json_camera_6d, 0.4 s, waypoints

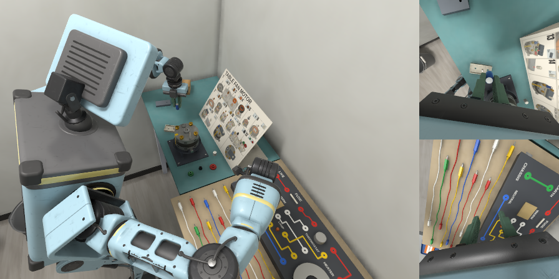R 147 231 846, -3 67 74, 48 -64 60, 42. L -161 -174 1214, -2 66 75, 98 16 -12, 16. Base. Camera 1794, 3 -66 -75
{"right": {"position": [0.147, 0.231, 0.846], "rotation": [-0.875, -0.376, 0.306, 0.484, -0.638, 0.599], "gripper": 0.042}, "left": {"position": [-0.161, -0.174, 1.214], "rotation": [0.195, -0.735, 0.649, 0.981, 0.159, -0.115], "gripper": 0.016}, "base": [0.000, 0.000, 0.000]}

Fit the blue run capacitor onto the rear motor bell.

{"right": {"position": [0.147, 0.231, 0.846], "rotation": [-0.875, -0.376, 0.306, 0.484, -0.638, 0.599], "gripper": 0.042}, "left": {"position": [-0.124, -0.128, 1.089], "rotation": [0.144, -0.742, 0.655, 0.989, 0.121, -0.080], "gripper": 0.000}, "base": [0.000, 0.000, 0.000]}
